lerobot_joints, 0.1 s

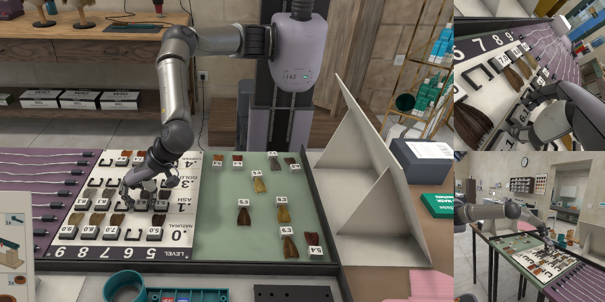R joints 111 47 40 70 -100 -75 114, 556 -425 889, 2 0 -100, 0 -100 0, 33, tips 13 16 105, 20 62 106, 6 63 105, -8 34 55. Torso joints 750. Base. Camera 1108 -225 1433, -82 0 -58, -1 100 1
{"j1.pos": 111.3, "j2.pos": 46.6, "j3.pos": 39.9, "j4.pos": 69.7, "j5.pos": -100.1, "j6.pos": -75.4, "j7.pos": 114.2, "grip.pos": 42, "thumb_x.pos": 12.7, "thumb_y.pos": 16.4, "thumb_z.pos": 104.6, "index_x.pos": 20.1, "index_y.pos": 62.3, "index_z.pos": 105.6, "middle_x.pos": 5.7, "middle_y.pos": 62.6, "middle_z.pos": 105.2, "ring_x.pos": -8.3, "ring_y.pos": 33.9, "ring_z.pos": 55.1, "t1.pos": 750.5, "forward.pos": 0.0, "left.pos": 0.0, "turn_left.pos": 0.0}

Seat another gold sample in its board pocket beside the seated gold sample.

{"j1.pos": 113.5, "j2.pos": 46.5, "j3.pos": 40.0, "j4.pos": 70.5, "j5.pos": -99.6, "j6.pos": -77.2, "j7.pos": 113.6, "grip.pos": 42, "thumb_x.pos": 12.9, "thumb_y.pos": 16.3, "thumb_z.pos": 104.6, "index_x.pos": 20.2, "index_y.pos": 62.6, "index_z.pos": 105.6, "middle_x.pos": 5.7, "middle_y.pos": 62.7, "middle_z.pos": 105.2, "ring_x.pos": -8.3, "ring_y.pos": 33.9, "ring_z.pos": 55.2, "t1.pos": 750.5, "forward.pos": 0.1, "left.pos": -0.1, "turn_left.pos": 0.0}
